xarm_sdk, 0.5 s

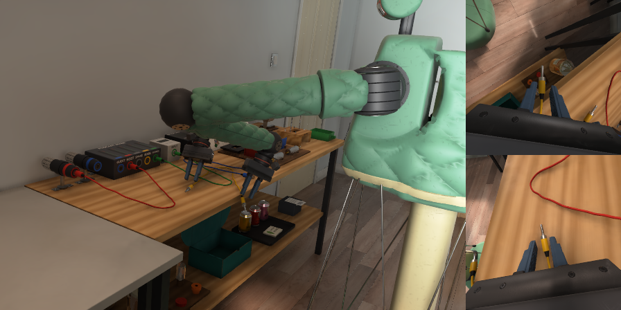R 705 153 46, -12 58 -81, 98 20 0, 26. L 496 92 16, 16 42 -89, 67 62 41, 26. Camera -132 1513 607, 43 -86 -28, -88 -46 9
right.set_servo_cartesian([704.8, 152.7, 45.5, 179.9, -36.3, 101.9])
right.set_gripper_position(202)
left.set_servo_cartesian([496.0, 91.9, 16.5, 155.4, -10.5, 137.3])
left.set_gripper_position(202)

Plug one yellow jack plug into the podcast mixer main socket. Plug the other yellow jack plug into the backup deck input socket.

right.set_servo_cartesian([704.7, 153.6, 17.7, 179.9, -35.8, 101.9])
left.set_servo_cartesian([503.1, 98.4, -9.2, 155.6, -10.0, 137.1])
